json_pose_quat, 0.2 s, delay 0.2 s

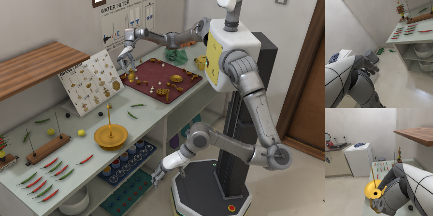R 524 -200 329, -31 57 -76, 88 48 0, 8, tips 16 33 134, 17 66 135, 7 49 67, -11 47 60. L 422 500 224, 0 0 -100, -99 -17 0, 104, tips 9 10 133, 25 -112 135, 7 -113 135, -11 -113 131. Base. Camera 601 1301 1189, -14 -79 -60, -99 16 2
{"right": {"position": [0.524, -0.200, 0.329], "rotation": [0.298, -0.478, -0.806, -0.180], "gripper": 0.008, "thumb": [0.016, 0.033, 0.134], "index": [0.017, 0.066, 0.135], "middle": [0.007, 0.049, 0.067], "ring": [-0.011, 0.047, 0.060]}, "left": {"position": [0.422, 0.500, 0.224], "rotation": [0.001, -0.765, 0.644, 0.001], "gripper": 0.104, "thumb": [0.009, 0.010, 0.133], "index": [0.025, -0.112, 0.135], "middle": [0.007, -0.113, 0.135], "ring": [-0.011, -0.113, 0.131]}, "base": [0.000, 0.000, 0.000]}

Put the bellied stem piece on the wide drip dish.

{"right": {"position": [0.593, -0.099, 0.343], "rotation": [0.305, -0.423, -0.837, -0.164], "gripper": 0.000, "thumb": [0.020, 0.071, 0.116], "index": [0.025, 0.028, 0.114], "middle": [0.007, 0.048, 0.068], "ring": [-0.011, 0.046, 0.060]}, "left": {"rotation": [0.001, -0.765, 0.644, 0.000]}}
